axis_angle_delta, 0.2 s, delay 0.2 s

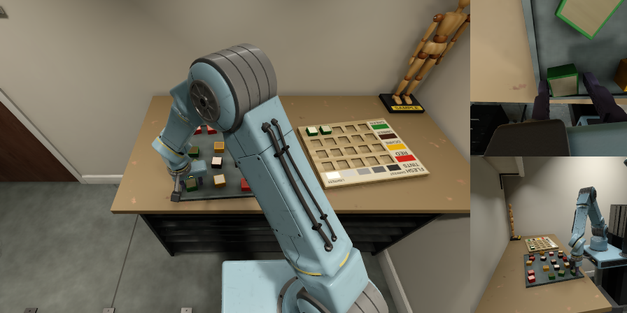R 414 339 31, 0 0 -100, 23 -97 0, 46. Base. Camera 16 183 662, 63 -1 -78, -2 -100 0

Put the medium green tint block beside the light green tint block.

position: 0.0 0.0 0.0; rotation: 0.05 -1.00 -0.01 0.3; gripper: 0.6
base: 0.0 0.0 0.0
